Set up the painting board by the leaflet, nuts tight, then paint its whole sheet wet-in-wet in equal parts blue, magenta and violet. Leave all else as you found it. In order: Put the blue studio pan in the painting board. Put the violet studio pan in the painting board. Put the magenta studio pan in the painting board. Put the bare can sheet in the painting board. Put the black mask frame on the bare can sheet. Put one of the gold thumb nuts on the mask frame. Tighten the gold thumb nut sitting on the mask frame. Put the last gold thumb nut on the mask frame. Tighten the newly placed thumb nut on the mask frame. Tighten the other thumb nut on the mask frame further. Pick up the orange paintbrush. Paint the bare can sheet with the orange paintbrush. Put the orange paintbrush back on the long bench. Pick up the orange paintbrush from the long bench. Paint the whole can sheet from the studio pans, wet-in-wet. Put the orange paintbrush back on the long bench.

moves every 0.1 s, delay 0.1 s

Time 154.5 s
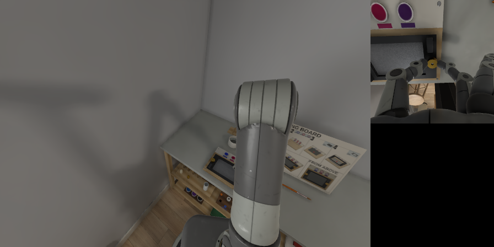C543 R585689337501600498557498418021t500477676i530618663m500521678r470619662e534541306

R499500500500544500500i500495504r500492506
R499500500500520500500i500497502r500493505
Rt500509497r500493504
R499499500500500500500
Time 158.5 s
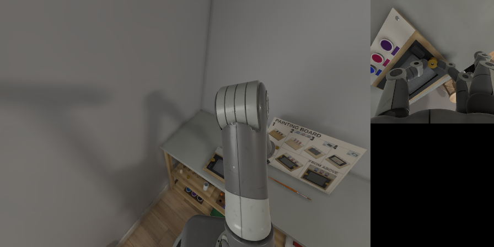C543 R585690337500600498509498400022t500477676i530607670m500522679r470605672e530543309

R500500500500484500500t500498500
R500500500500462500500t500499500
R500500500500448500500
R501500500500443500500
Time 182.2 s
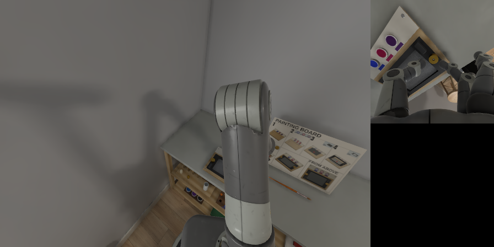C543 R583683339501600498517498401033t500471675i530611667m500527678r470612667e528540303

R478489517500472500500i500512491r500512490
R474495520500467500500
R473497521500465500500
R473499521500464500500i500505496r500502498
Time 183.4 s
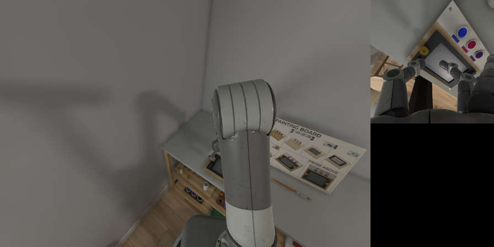C543 R550680364502600500600498508034t500471676i530625657m500528678r470624657e525539300

R487504510500483500500
R492505506500490500500
R496505503500496501500
R499504501
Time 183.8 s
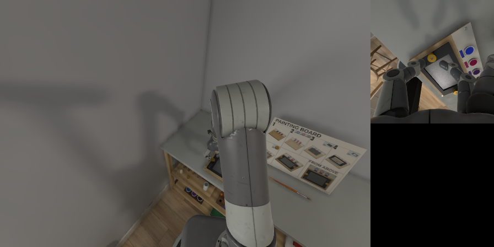C543 R545682368502600501595498530034t500471676i530625657m500528678r470624657e525540303

R501502500501500500500
R500500499
R500499499500500500500
hold
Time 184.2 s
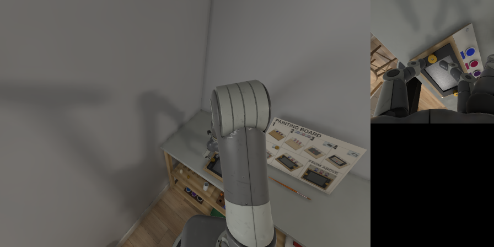C543 R545682368502600501595498530034t500471676i530625657m500528678r470624657e525540303

hold
R501505500t500502500m500497500
R502509500t500504499i500498501m500495499r500499501
R502511501t500502500i500499500m500498500r500501500
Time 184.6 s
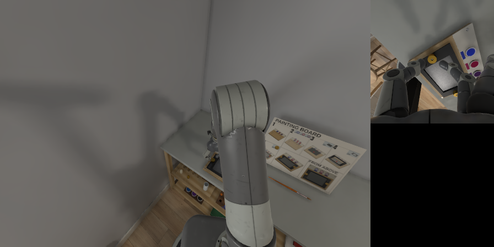C543 R546684368502600501595498530030t500472676i530624657m500525678r470624657e525541305

R500511500t500505499i500499501m500494499r500499501
R500509500t500510498i500496504m500486496r500493506
R501508500t500502500i500501500m500498500r500499501
R500506500t500497501m500505502r500502499
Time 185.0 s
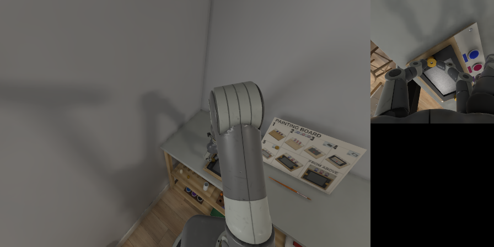C543 R546689368502600501595498530016t500477675i530622659m500517675r470621660e525543308

R500505500t500495501m500509503
Rt500495501i500501499m500507502
Rt500497501m500502500
Rt500499501
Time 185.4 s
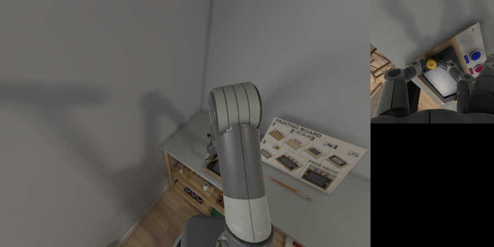C543 R546690368502600501595498530030t500472676i530624657m500526678r470623658e525544309

Rt500501500m500499500r500502498
R500500500500505500500t500505500m500496500
R500500499500525500500t500506500m500495500
R500500499500546500500t500506500m500495500r500502498
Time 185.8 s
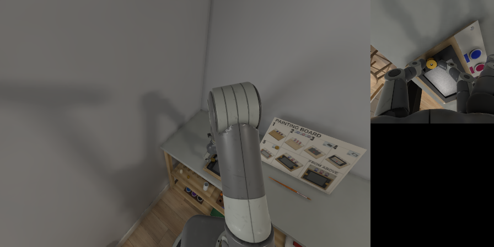C543 R546690368502600501598498522027t500474676i530625657m500524678r470623659e525544309

R500500500500556500500t500501500m500495500
R501500501500558500500t500503499m500497499r500502498
R500500500500558500500t500507498i500497503m500491497r500499500
R499500499500557500500t500511496i500493506m500487495r500496503
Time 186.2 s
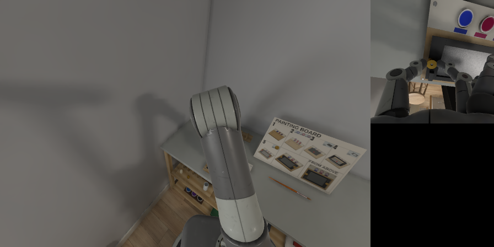C543 R546690368501600499581498441022t500475677i530625657m500521678r470622659e515547309

R499500499500557500500t500511496i500493506m500486494r500493506
R499500500500553500500t500512496i500492506m500484494r500494505
R499500500500533500500t500511496i500492506r500495504
Ri500492506r500495503
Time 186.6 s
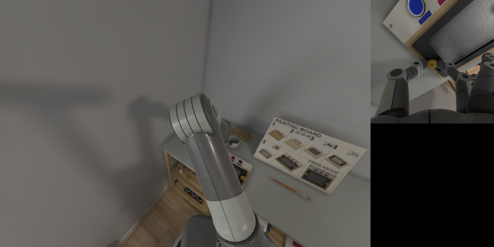C543 R546690368500600498512498401020t500477676i530616664m500521678r470613667e504553310

Ri500492505
Ri500492505r500498501
Rt500508497i500495503m500488496r500497502
Rt500503499i500502499m500496499r500500501
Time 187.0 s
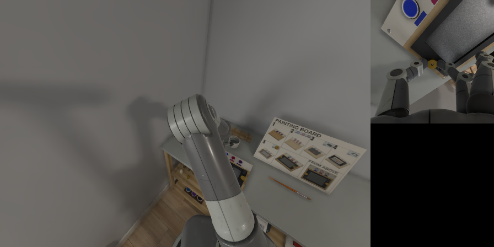C543 R546690368500600498509498400020t500477676i530607671m500521678r470608670e503553311

Rt500499500i500505497m500501500r500501500
R499500500500498500500t500498500i500505497m500502500
R500500500500493500500t500497500m500503500
R501500500500474500500
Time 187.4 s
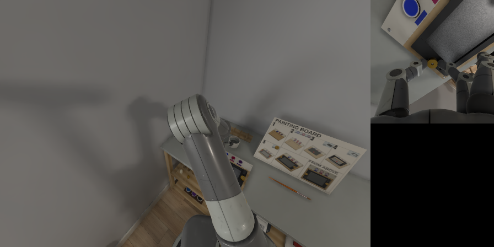C543 R545690368500600498511498401024t500475676i530610668m500523678r470609670e503553311

R501500500500453500500
R501500500500444500500i500506496r500507495
R500499500500443500500i500509493
R500499500500443500500i500510492r500507495
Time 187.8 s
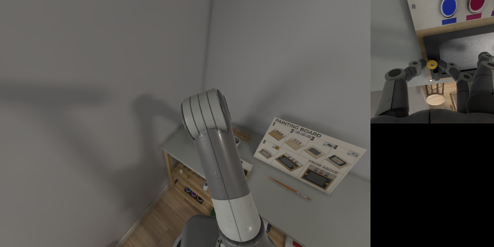C543 R546690368502600499580498440028t500474676i530616665m500525678r470613667e514548310

R500500500500444500500i500508493r500506495
R500500500500443500500r500505496
R500499500500447500500i500503497r500505496
R500499500500468500500r500505496
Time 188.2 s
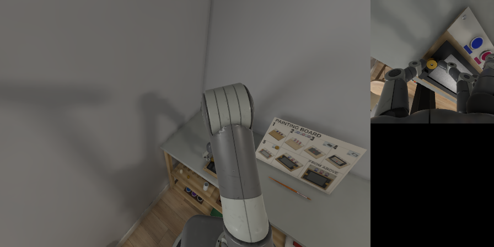C543 R546690368502600500599498512028t500473676i530623658m500525678r470617664e522545309

Rr500505496
Rr500504496
hold
R501500500500504501500t500505500m500495500r500503497
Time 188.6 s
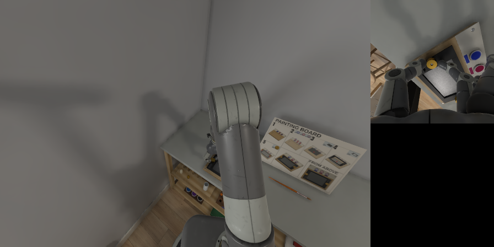C543 R546690368502600501596498529028t500473676i530624657m500525678r470621660e525544308

R500500500500524500500t500506500i500501500m500494500r500504496
R500500500500547500500
R500500500500557500500t500500499m500494500
R501500500500558500500t500504498i500499501m500493497r500504496
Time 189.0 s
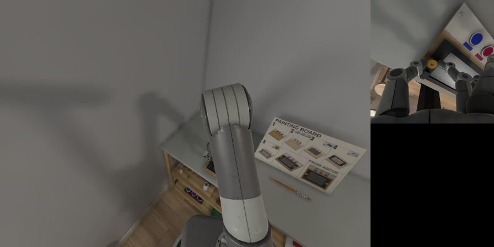C543 R546690368502600500598498482023t500476677i530625657m500522679r470620661e521545309

R500500499500558500500t500508497i500494505m500487495r500501499
R499500499500557500500t500512496i500493506m500485493r500497503
R499500500500557499500i500493506m500485494r500494505
R499500500500553499500i500492506r500493505
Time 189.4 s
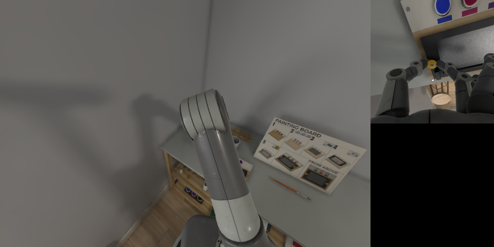C543 R546690368501600498548498412020t500476676i530620661m500520678r470617664e510549310

R499500500500533500500i500492506r500493505
Ri500492506
R500500500500501500500i500492505r500495503
Ri500492505r500495503
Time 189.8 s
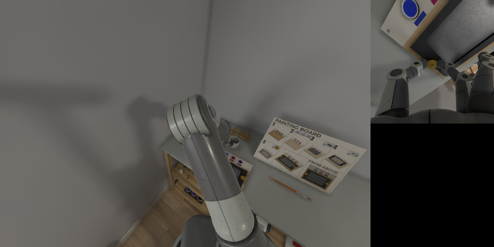C543 R545690368500600498508498400020t500477676i530610669m500520678r470609669e503554311

Ri500493504r500495503
Rt500507498m500488496
Rt500503499i500501499m500496499r500501500
R499500500500499500500t500499500i500504498m500501500r500503498
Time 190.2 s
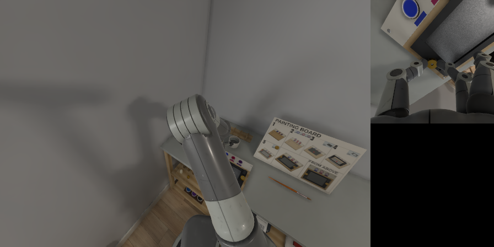C543 R546690368501600498509498400020t500477676i530603672m500520678r470605672e503554311

R499500500500498500500t500498500m500502500
R500500500500494500500t500497500m500503500r500502499
R500500500500475500500
R500500500500454500500r500505497
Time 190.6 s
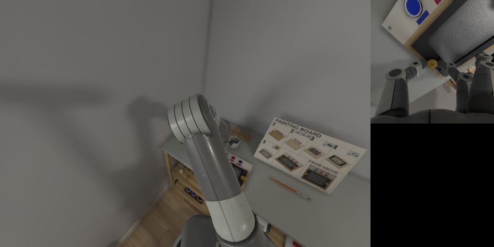C543 R546690368501600498519498402026t500475676i530608670m500523679r470605673e503553310

R501500500500445500500i500507495r500509494
R501499500500443500500i500510493
R501499500500443500500i500510492r500505496
R500500500500443501500i500509492r500505496
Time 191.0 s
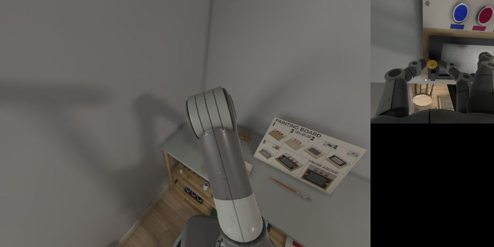C543 R546690368502600499586498449027t500473676i530615665m500524679r470612667e513548309

R500500500499443501500i500505496r500505496
R500499501500448500500i500510492r500514488
R500499501500468500500
Ri500504496
